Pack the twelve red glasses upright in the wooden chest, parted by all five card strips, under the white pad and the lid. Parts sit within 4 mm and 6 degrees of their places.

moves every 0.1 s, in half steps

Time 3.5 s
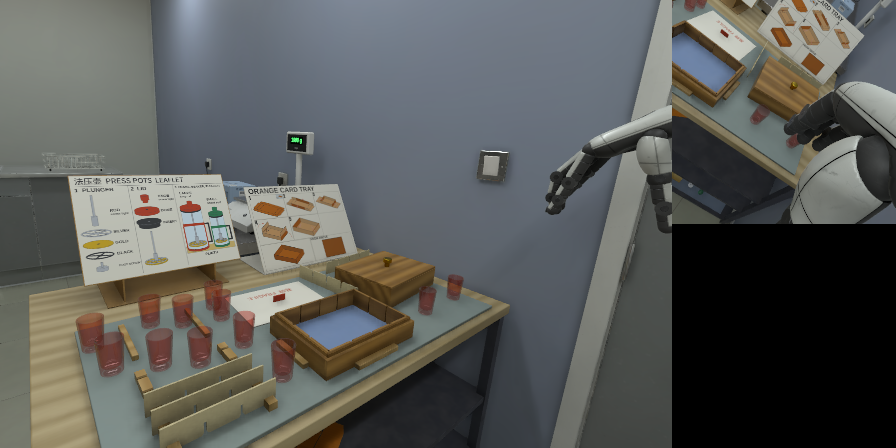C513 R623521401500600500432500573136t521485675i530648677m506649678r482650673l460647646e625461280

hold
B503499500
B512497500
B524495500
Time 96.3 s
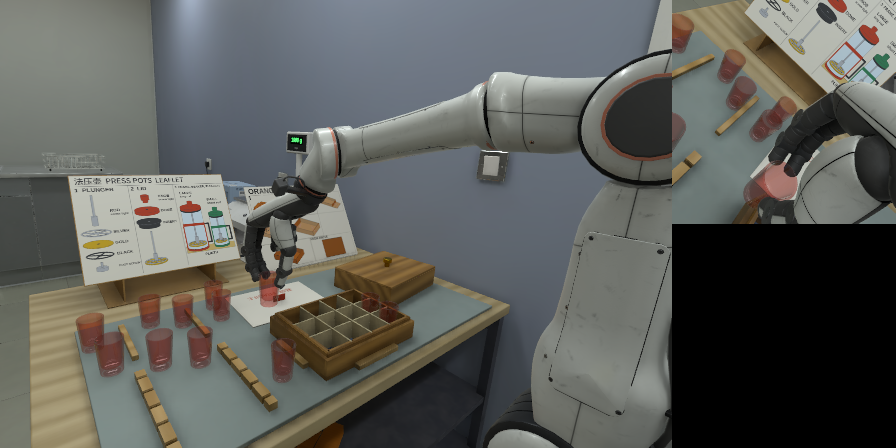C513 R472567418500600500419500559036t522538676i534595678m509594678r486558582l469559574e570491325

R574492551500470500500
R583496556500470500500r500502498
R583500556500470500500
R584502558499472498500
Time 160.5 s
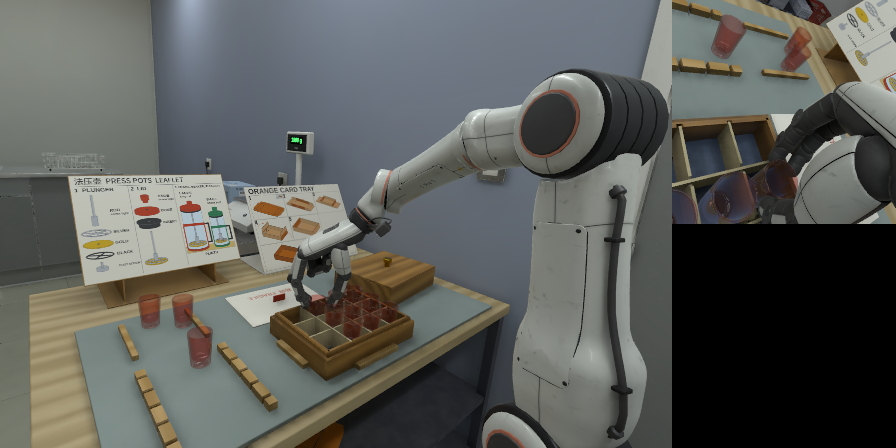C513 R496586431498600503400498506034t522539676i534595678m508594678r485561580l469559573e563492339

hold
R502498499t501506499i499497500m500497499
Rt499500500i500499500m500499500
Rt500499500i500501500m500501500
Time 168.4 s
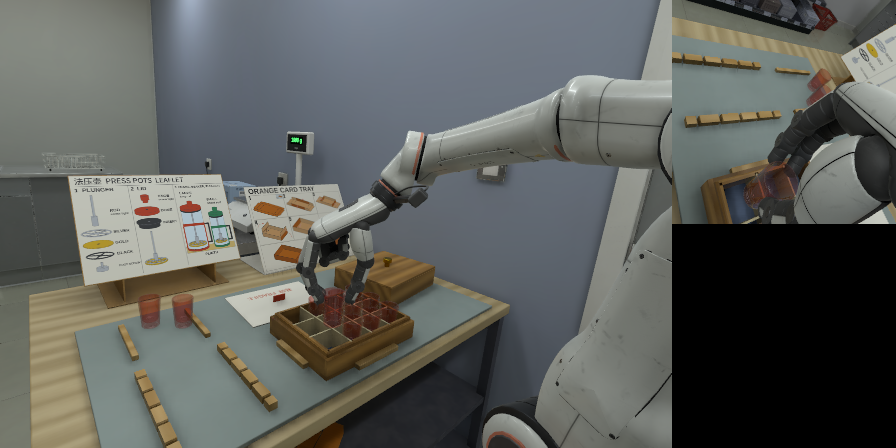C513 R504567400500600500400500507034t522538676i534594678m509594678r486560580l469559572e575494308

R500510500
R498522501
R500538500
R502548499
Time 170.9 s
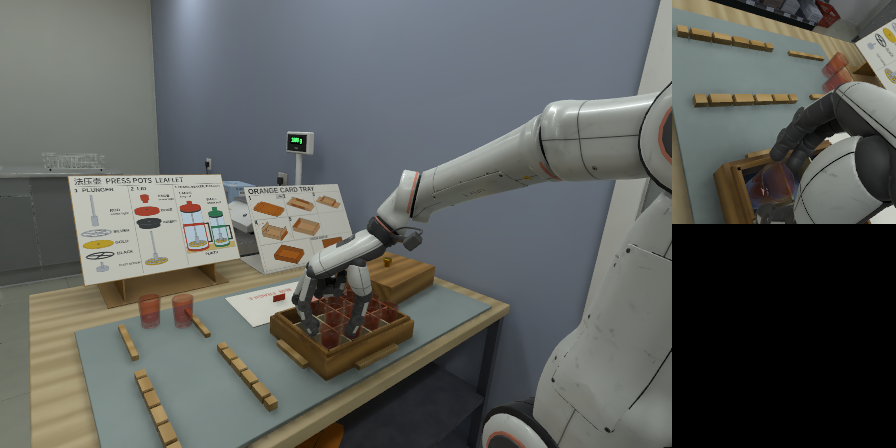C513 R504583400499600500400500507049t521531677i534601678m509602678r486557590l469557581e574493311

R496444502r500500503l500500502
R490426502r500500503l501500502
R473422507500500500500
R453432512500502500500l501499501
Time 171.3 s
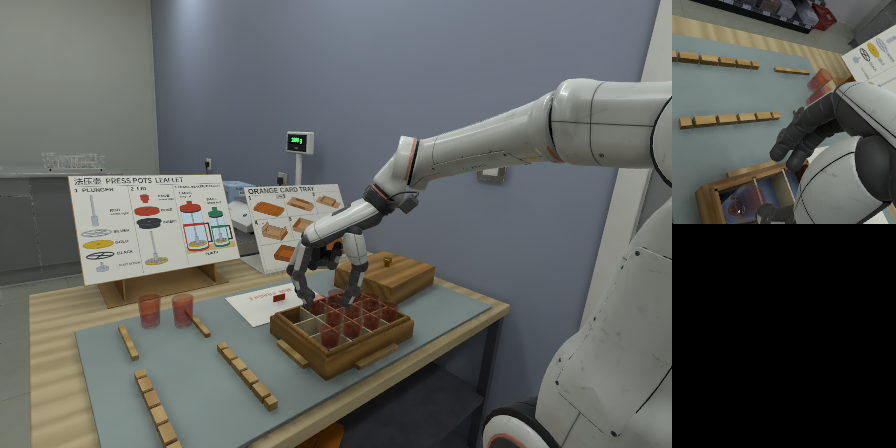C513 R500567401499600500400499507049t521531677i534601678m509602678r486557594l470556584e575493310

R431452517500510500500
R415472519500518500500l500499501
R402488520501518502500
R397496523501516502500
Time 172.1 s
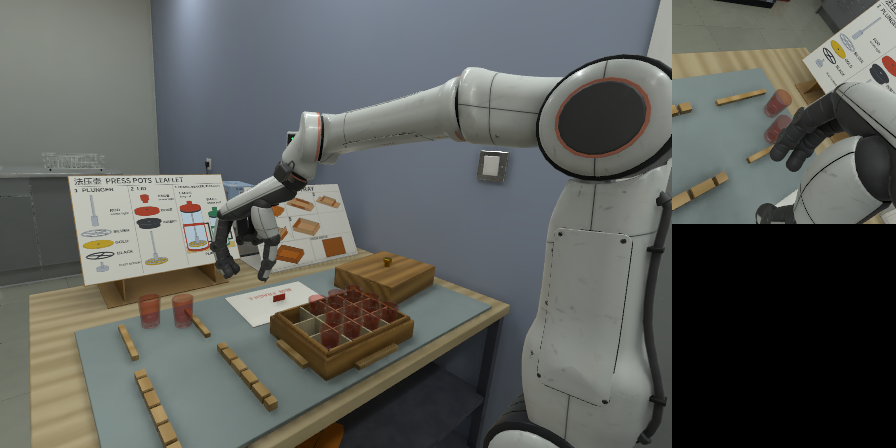C513 R457562410501600499405502530049t521531677i534601678m509602678r486557594l469555585e564491331

R395500524502516504500
R397500525503516503500
R397500523503516503500
R397500523502516504500
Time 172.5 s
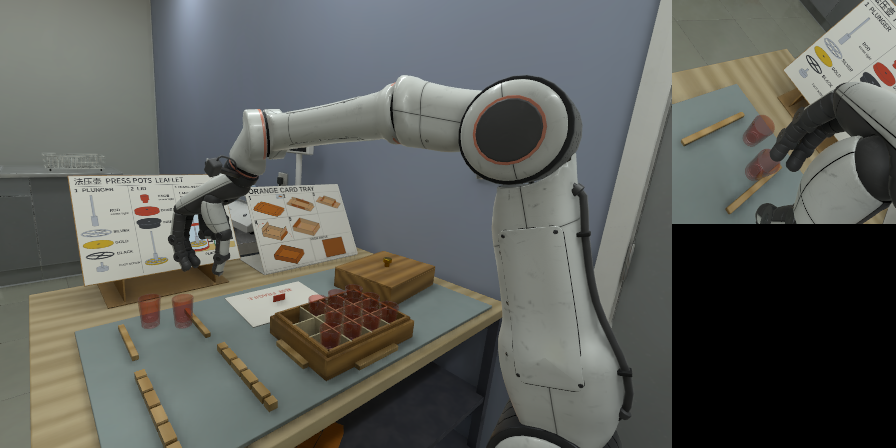C513 R434562415502600499409502541049t521531677i534601678m509602678r486557594l469555585e549494342

R399500524502516504500
R399504524503518503500
R405518521503518503500
R413536520502516504500
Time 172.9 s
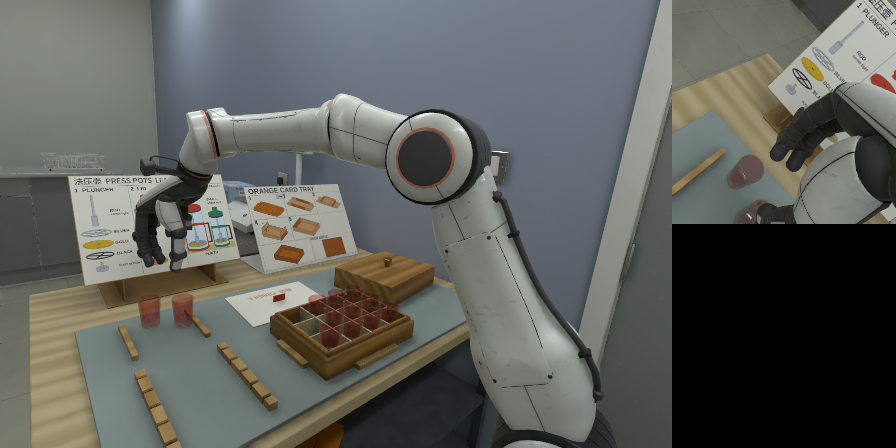C513 R412564420502600499415502553049t521531677i534601678m509602678r486557594l469555585e532502351

R435558515502510504500
R459572511
R483562505
R496542502
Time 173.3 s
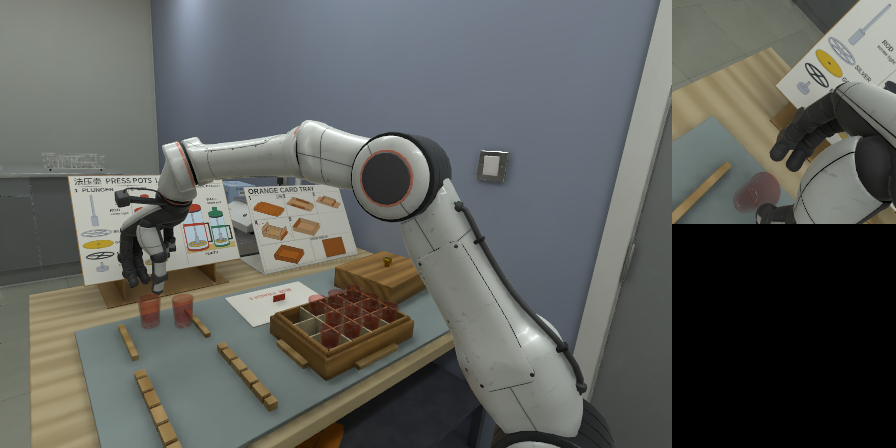C513 R404578422501600499417501555049t521531677i534601678m509602678r486557594l469555585e523508355

R503518501
hold
hold
hold
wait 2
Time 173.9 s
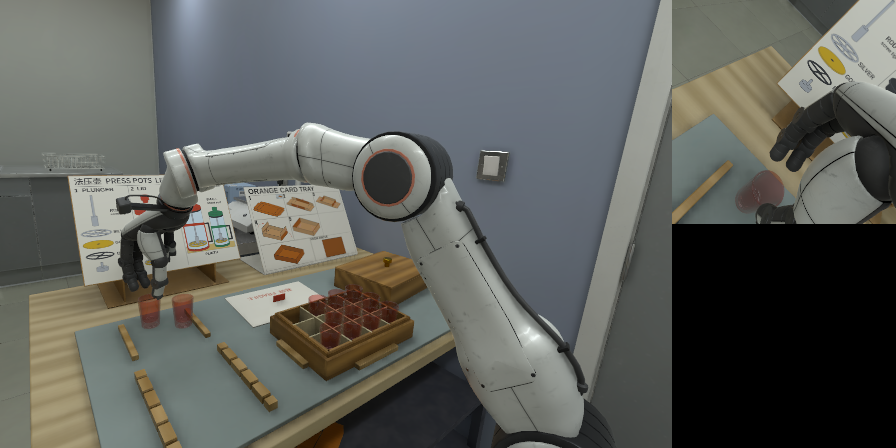C513 R404579422500600500417500555049t521531677i534601678m509602678r486557594l469555585e523508355

R504498500
hold
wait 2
R504506498
R504514498
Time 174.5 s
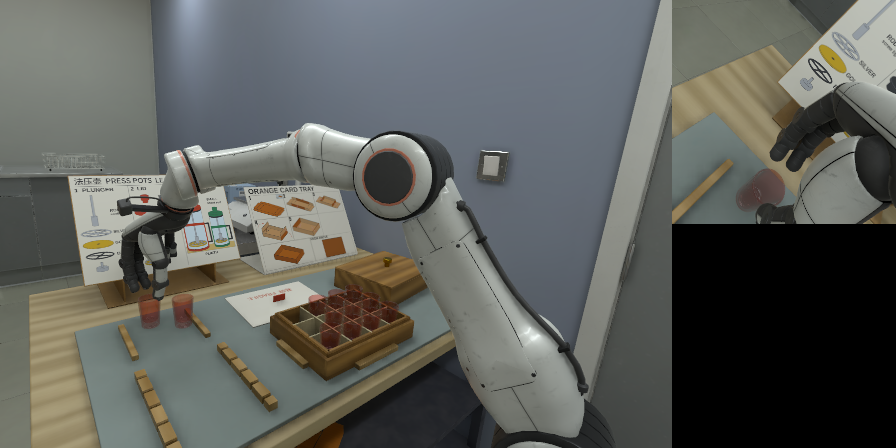C513 R404581422500600500417500555049t521531677i534601678m509602678r486557594l469555585e523507355

R502522499
R503526501t500503500i499496500m500498500
R504524500t500505500i499494500m500496500
R504518498t500505500i500494500m500496500
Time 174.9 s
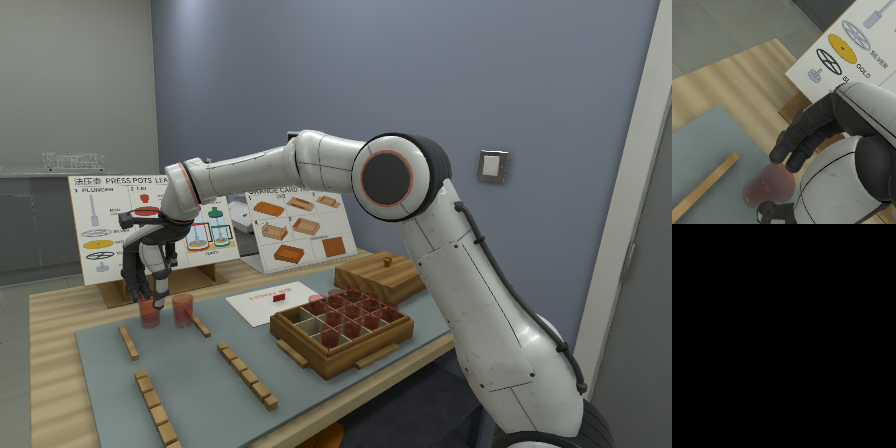C513 R404586422500600500417500555042t522535677i533597678m509599678r486557594l469555585e523508355

R502508499t500504500i500494500m500496500
Rt500504500i500499500m500496500
Rt500499500m500496501
Rm500499500
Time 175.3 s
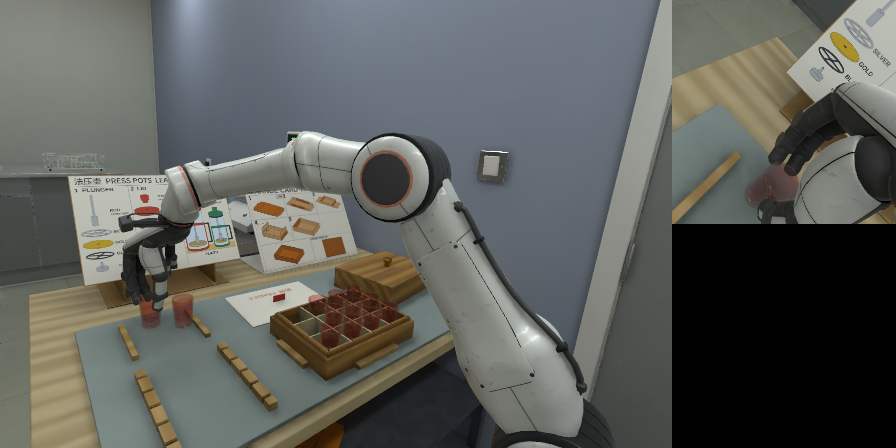C513 R404587422500600500417500555038t522535677i534595678m509595678r486557594l469555585e522508355

R502496499t500505499i500495499m500499499r500500499l501500499
R504484498t500510498i500493499m500497498r500500496l501501496
R504468500t500507499i500495499m500498499
R509444501t501507499i499496499r500500496l501501496
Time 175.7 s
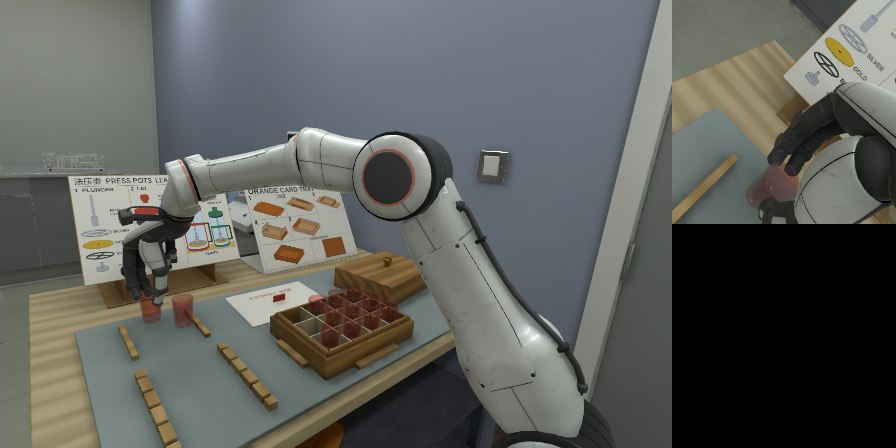C513 R404583422500600500417500555036t521537677i534593678m509595677r486557590l470556581e523507355

R514428498t501508499i499495499m500497499r500500496l501501496
R529420496t501509498m500496499r500500496
R546426495500498500500t501510498i499494499r500501496l500501497
R562440493500492500500t501512497i499493498m500495498r500501496l500501497
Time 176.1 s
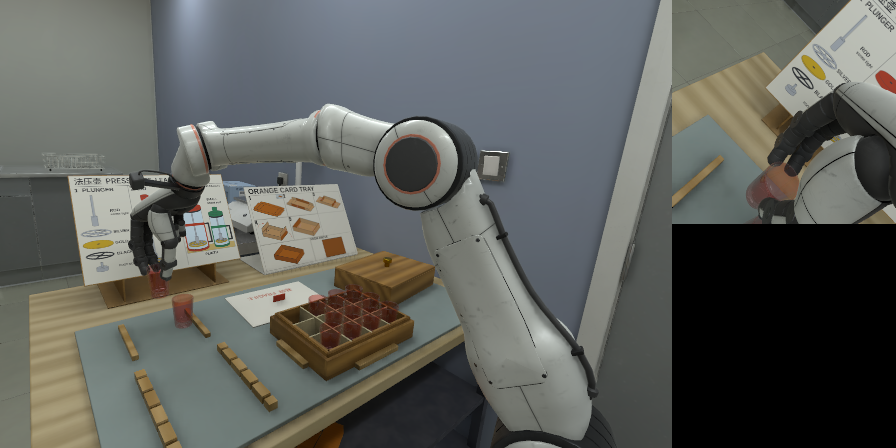C513 R412567421499600500416499554035t521538677i534593678m509595678r486557585l470558577e529503352

R575454492500486500500r499501496l500501497
R589472490500482500500r499501496l500501497
R599486488499480498500
R603494486497480499500r500502498l500501498
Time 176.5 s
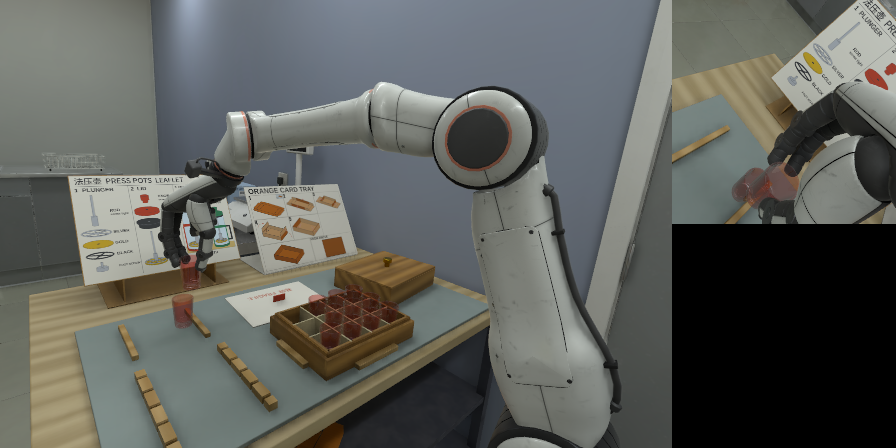C513 R431562419499600501409499542035t521538676i534593678m509594677r486558581l469559573e544496346

R603498486497482499500
R606498487498482496500
R606498487498482496500m500496499r499502499
R606500487497484499500
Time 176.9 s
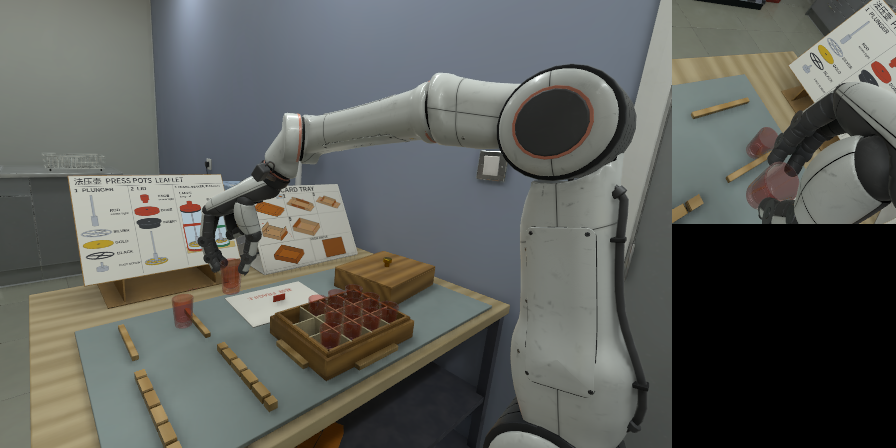C513 R453562416499600501404498529035t521538676i534593678m509595677r486560580l469560572e558492338

R606500487497484499500
R603500486498484496500
R603500486498482496500
R605500485498482496500
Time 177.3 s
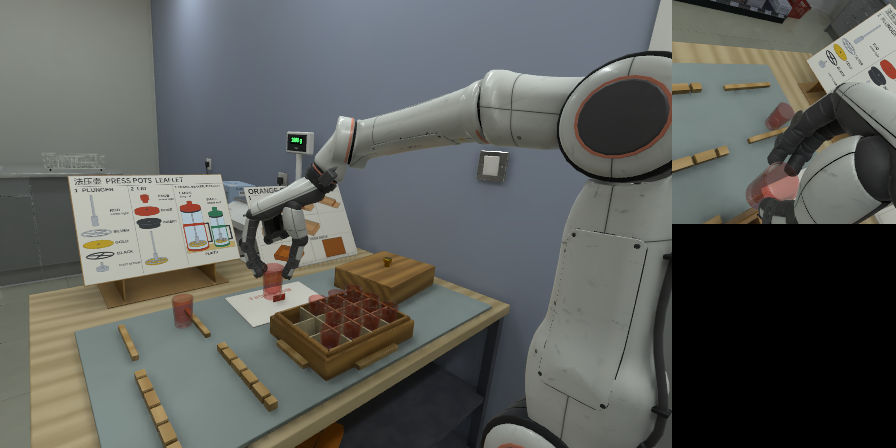C513 R476562413498600501401498517035t521538676i534593678m509595677r485561579l469560572e567491328

R602500489498484496500
R591506489497484497500
R575514492497486497500
R548522495
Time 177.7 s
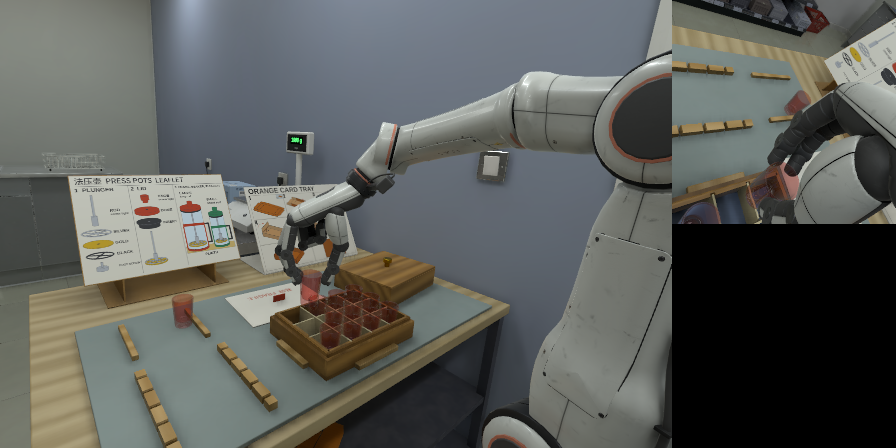C513 R494564411498600501400498507035t521538676i534593678m509595677r485561579l469560572e571491320

R521526498498498494500
R506518499
hold
hold
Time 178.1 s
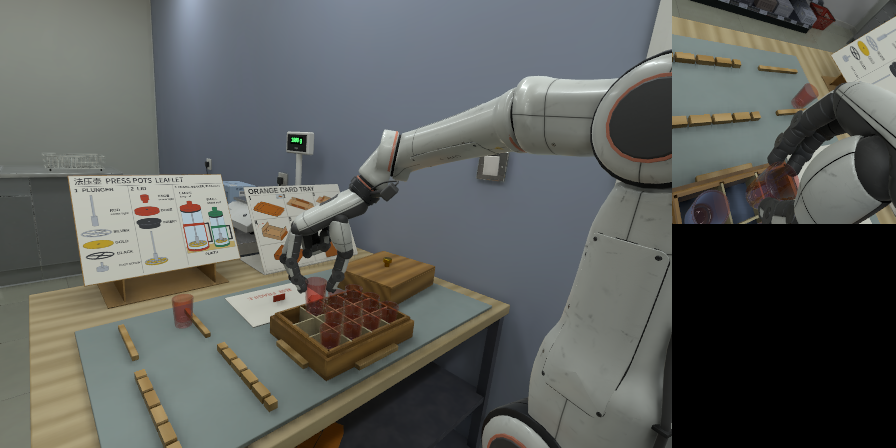C513 R495567411500600500400500506035t521538676i534593678m509595677r485561579l469560572e571491320

hold
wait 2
R499500498
Rt502512498i498493498
hold
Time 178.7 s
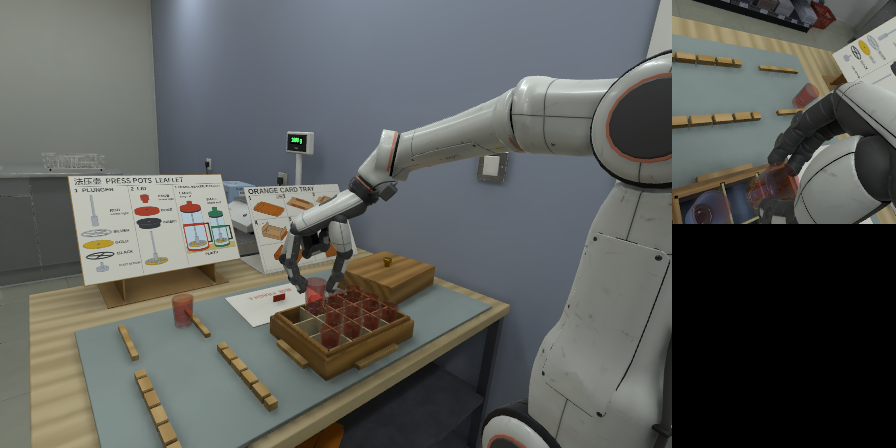C513 R495567410500600500400500506035t522538677i534593678m509595677r485561579l469560572e571491320

hold
R500510500498500501500
R499522498
R502538499
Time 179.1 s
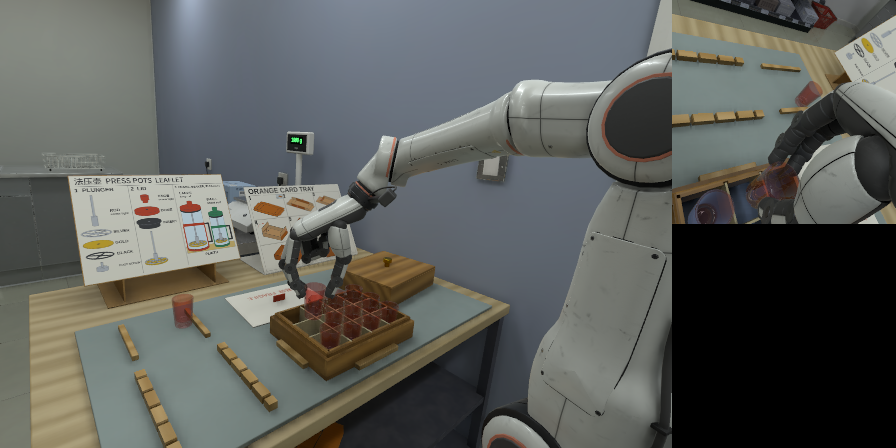C513 R495570410500600499400500506035t522538677i533593678m509595677r485561579l469560572e570491321

R502546499
R502552499
R500550500
R500538500
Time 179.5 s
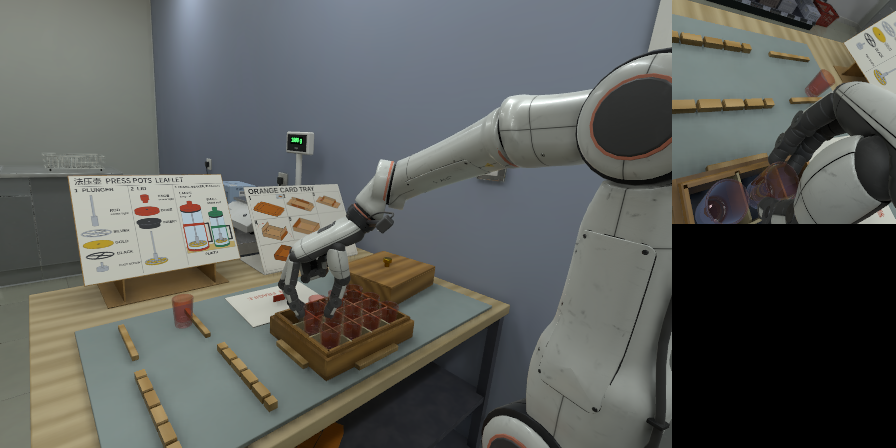C513 R495582410500600499400500506035t522538677i533593678m509595677r485561579l469560572e569491323

R501524497
R502516499
R502512499
hold
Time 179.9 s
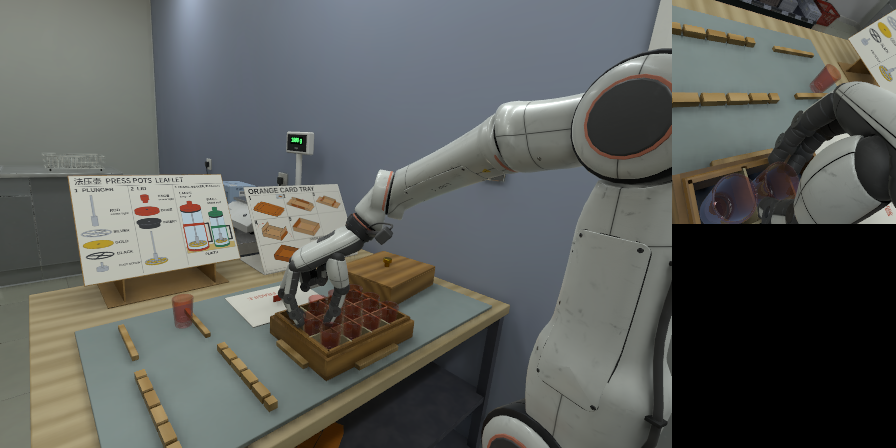C513 R495585410500600499400500506035t522538677i533593678m509595677r485561579l469560572e569491324

R500500500
hold
hold
R502498499t500509498i499494499m500497499
Rt500503500i500498500m500499500
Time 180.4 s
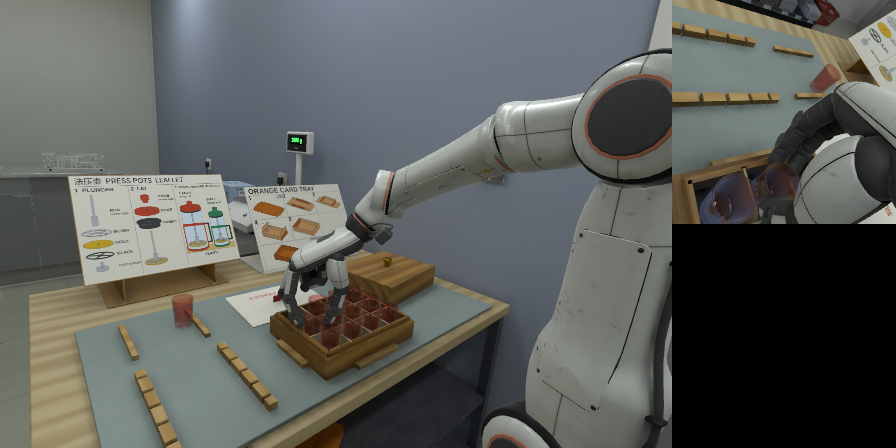C513 R495585410500600499400500506035t522538677i533594678m509595677r485561579l469560572e569491324

Rt500499500i500501500m500501500
R500498500t500499500i500501500m500501500
Rt500498500i500502500m500502500
Rt500498500i500502500m500502500
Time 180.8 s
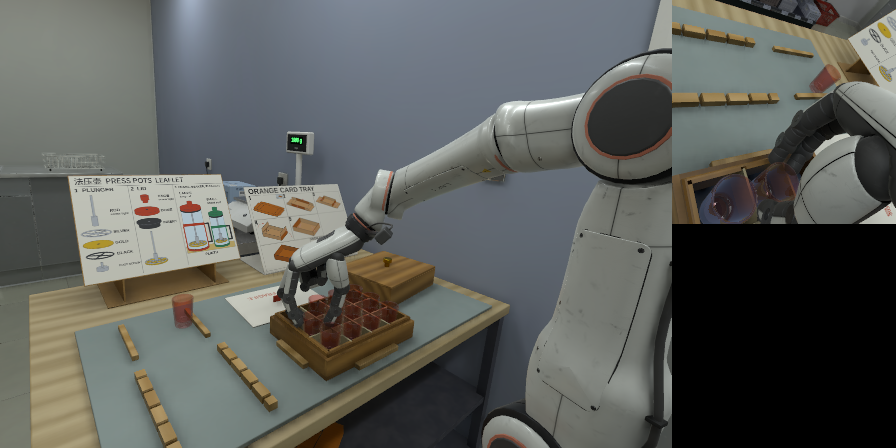C513 R495585410500600499400500506040t522535677i534596679m509597678r485561579l469560572e569491324

Rt500495500i500506500m500506500r500499502l500499502
Rm500505500
Rm500503500r500497508l501497507
R502496499r500498506l501498504
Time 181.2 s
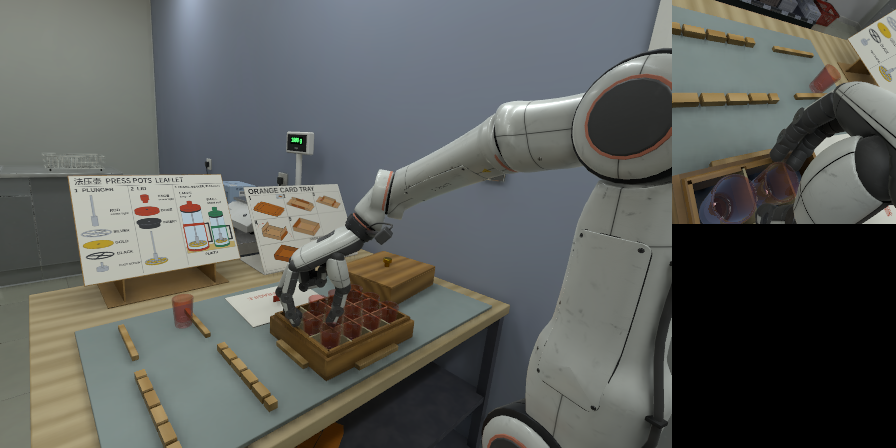C513 R495585410500600499400500506049t522531677i534601679m509602678r486558585l469557577e569491324

R502484499l501498507
R500468500r500500503l501499506
R498448501
R492430501r500500503
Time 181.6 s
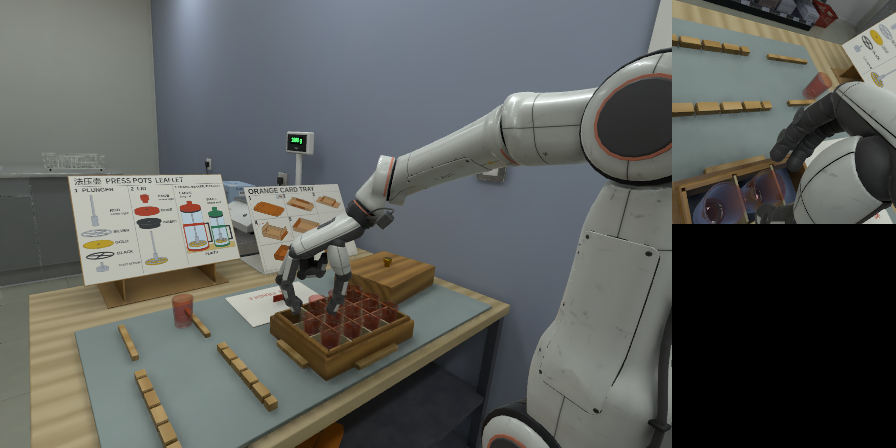C513 R494576410500600500400500506050t522531677i534601679m509602678r486558590l470555583e570491322

R476424506r500500503l501500501
R458432509r500500503
R436450512
R419468515r500499502
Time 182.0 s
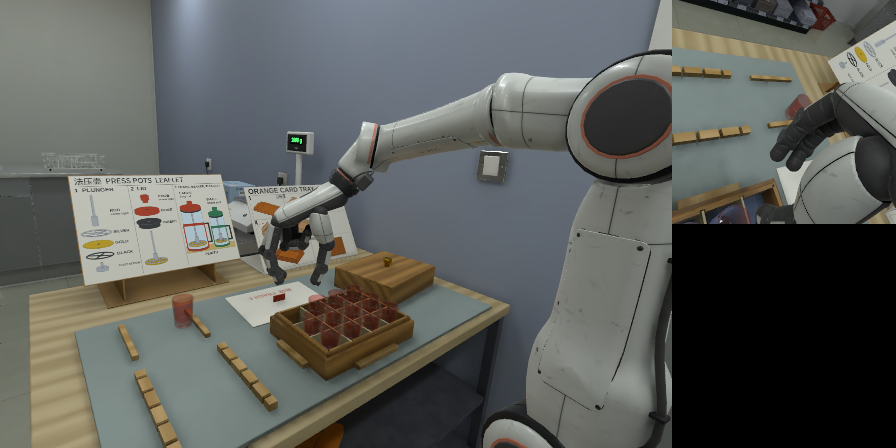C513 R483563412500600499400500506050t522531677i534601679m509602678r486558593l470555584e568491326

R408484518
R402494520r500500501
R399500519
R399502519502500504500
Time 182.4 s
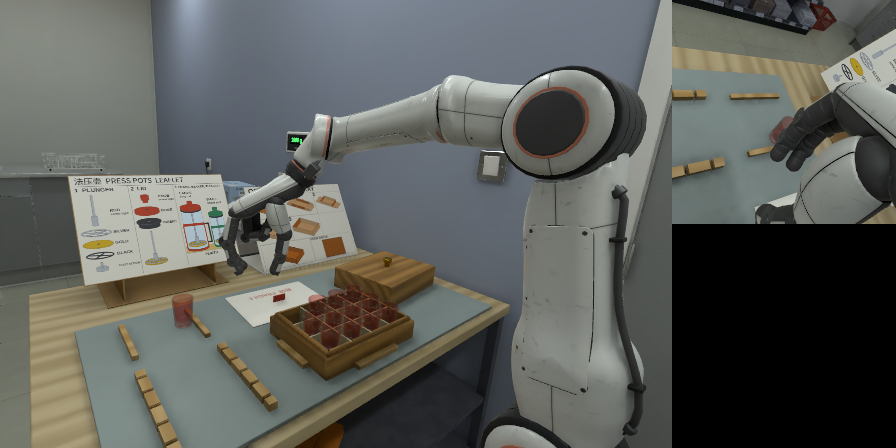C513 R461562417501600499400501506050t522531677i534601679m509602678r486557594l470555584e559492338

R401502519
R400500521
R400500521
R402504520
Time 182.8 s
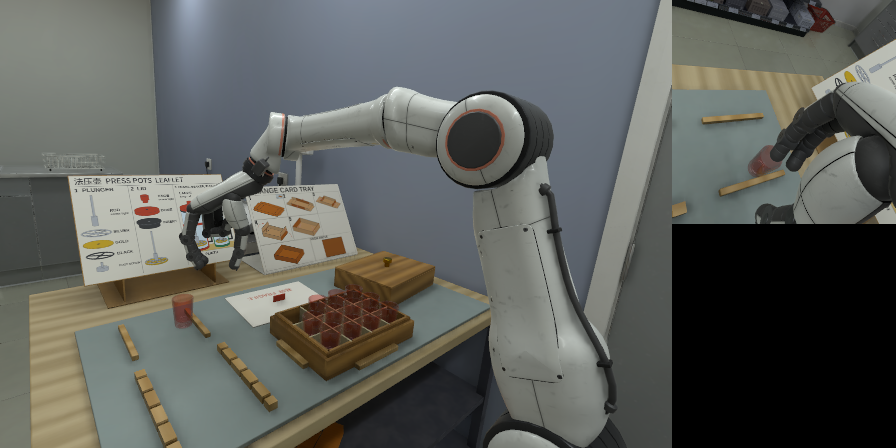C513 R439562421501600499400501506050t522531677i534601679m509602678r486557594l470555584e546496350

R405520517
R415540515503500503500
R440560513
R465570509
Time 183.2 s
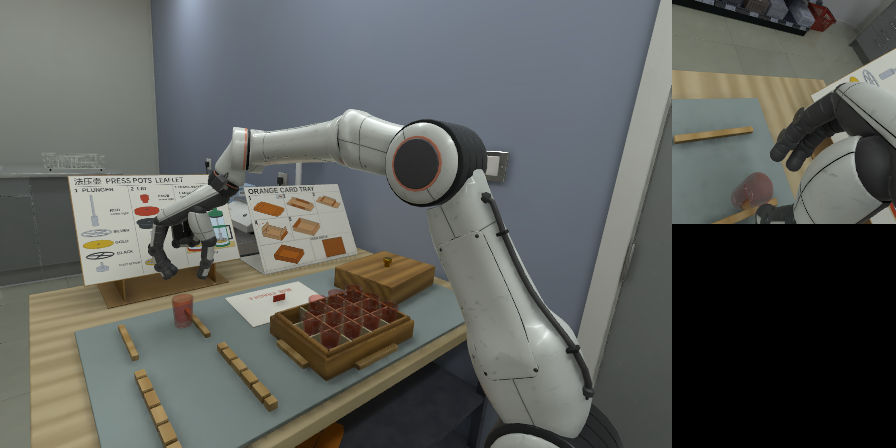C513 R423572424502600500400502506050t522531677i534601679m509602678r486557594l470555584e533503359

R485560504
R496540502
R503518501
hold
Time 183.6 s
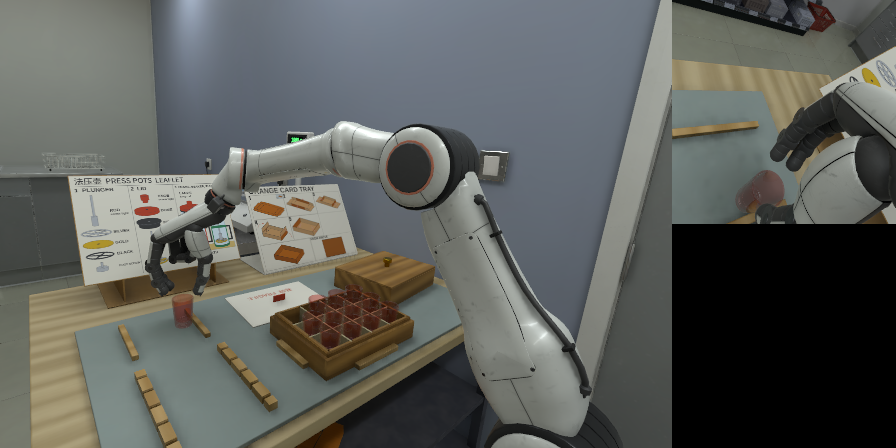C513 R421579425500600500400500506050t522531677i534601679m509602678r486557594l470555584e531505360

hold
hold
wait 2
R504498500
hold
